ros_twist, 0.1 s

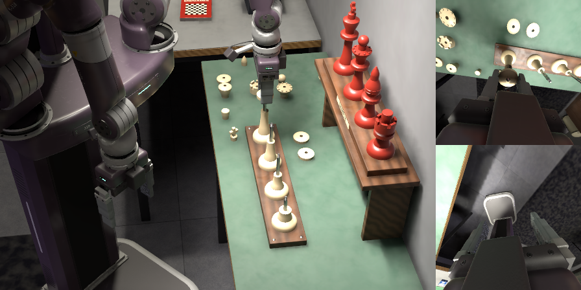R 315 -151 202, 0 0 -100, 0 -100 0, 94. L 282 348 166, 0 1 -100, 70 -71 -1, 41. Base. Camera 1048 -726 1163, -49 57 -66, 77 64 -2

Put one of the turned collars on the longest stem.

right_twist: {linear: {x: -0.003, y: 0.001, z: 0.001}, angular: {x: 0.00, y: 0.00, z: 0.00}}
right_gripper: {position: 0.094}
left_twist: {linear: {x: -0.002, y: 0.002, z: -0.089}, angular: {x: 0.00, y: 0.00, z: 0.00}}
left_gripper: {position: 0.035}
cmd_vel: {linear: {x: 0.000, y: 0.000}, angular: {z: 0.00}}
